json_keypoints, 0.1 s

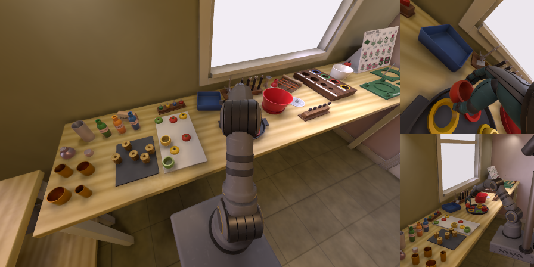R 556 -257 67, -1 0 -100, 92 -40 -1, 45, tips 13 10 105, 20 68 105, 6 68 105. Base. Camera 12 130 614, 61 -24 -76, -36 -93 0
{"arm": {"points": [556.5, -257.4, 186.6, 526.0, -244.0, 66.8, 585.6, -270.1, 66.4], "thumb": [12.5, 9.9, 104.6], "index": [19.8, 67.5, 105.0], "middle": [5.8, 67.7, 104.9]}, "base": [0.0, 0.0, 0.000]}

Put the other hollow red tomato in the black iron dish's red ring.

{"arm": {"points": [547.5, -320.5, 181.5, 526.4, -307.3, 61.4, 569.3, -333.6, 61.5], "thumb": [12.9, 20.7, 103.7], "index": [19.9, 62.7, 104.5], "middle": [5.7, 62.5, 104.0]}, "base": [0.1, 0.0, 0.000]}
